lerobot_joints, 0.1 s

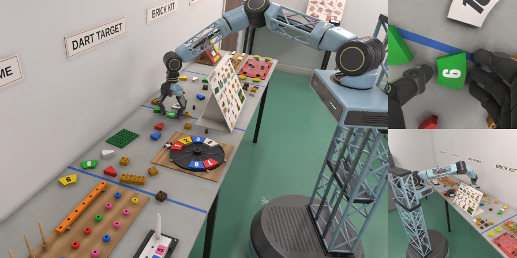R joints 49 79 51 77 -66 57 -160, 792 -277 18, -1 0 -100, -100 6 1, 57, tips 0 -41 176, 30 39 178, 0 39 178, -30 39 178. Torso joints 632. Base. Camera 706 1174 826, -2 -85 -53, -100 -1 6
{"j1.pos": 49.3, "j2.pos": 78.7, "j3.pos": 51.1, "j4.pos": 77.4, "j5.pos": -66.5, "j6.pos": 56.5, "j7.pos": -160.0, "grip.pos": 37, "thumb_x.pos": 0.0, "thumb_y.pos": -40.8, "thumb_z.pos": 175.9, "index_x.pos": 30.3, "index_y.pos": 38.6, "index_z.pos": 177.8, "middle_x.pos": 0.0, "middle_y.pos": 39.3, "middle_z.pos": 178.5, "ring_x.pos": -30.3, "ring_y.pos": 39.0, "ring_z.pos": 177.7, "t1.pos": 632.0, "forward.pos": 0.0, "left.pos": 0.0, "turn_left.pos": 0.0}

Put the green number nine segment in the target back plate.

{"j1.pos": 49.3, "j2.pos": 78.8, "j3.pos": 51.0, "j4.pos": 77.3, "j5.pos": -66.4, "j6.pos": 56.6, "j7.pos": -160.1, "grip.pos": 31, "thumb_x.pos": 0.0, "thumb_y.pos": -35.3, "thumb_z.pos": 175.9, "index_x.pos": 30.3, "index_y.pos": 33.6, "index_z.pos": 177.8, "middle_x.pos": 0.0, "middle_y.pos": 32.8, "middle_z.pos": 177.9, "ring_x.pos": -30.3, "ring_y.pos": 34.5, "ring_z.pos": 177.7, "t1.pos": 631.8, "forward.pos": 0.0, "left.pos": 0.0, "turn_left.pos": 0.0}
